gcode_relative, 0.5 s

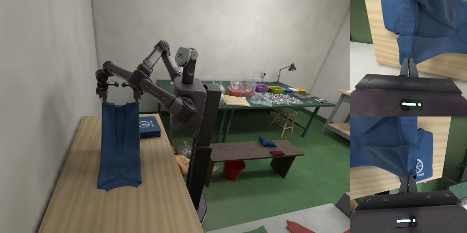R 389 -159 314, 5 -24 -97, 20 -95 25, 2. L 602 -114 315, 5 -23 -97, -20 95 -24, 2. Base. Camera 189 1053 852, -7 -88 -46, -100 3 9

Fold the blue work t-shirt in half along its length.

T1 G91 G1 X-0.5 Y0.8 Z0.4 A0.2 B0.0 C0.0 S0.0
T2 G91 G1 X-1.1 Y1.5 Z0.0 A0.0 B0.0 C0.0 S2.6
